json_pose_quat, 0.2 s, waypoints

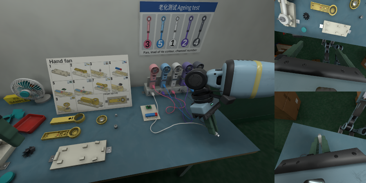R 411 -320 97, -53 -31 -79, -50 87 0, 11. L 356 300 236, 0 0 -100, 0 -100 0, 110. Base. Camera 222 -9 452, 79 -8 -61, -10 -99 0
{"right": {"position": [0.411, -0.320, 0.097], "rotation": [0.314, 0.242, -0.914, 0.084], "gripper": 0.011}, "left": {"position": [0.356, 0.300, 0.236], "rotation": [0.000, 1.000, 0.001, 0.001], "gripper": 0.110}, "base": [0.000, 0.000, 0.000]}

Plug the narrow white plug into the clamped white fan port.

{"right": {"position": [0.392, -0.335, 0.146], "rotation": [0.325, 0.022, -0.945, 0.011], "gripper": 0.000}, "left": {"position": [0.357, 0.300, 0.235]}}
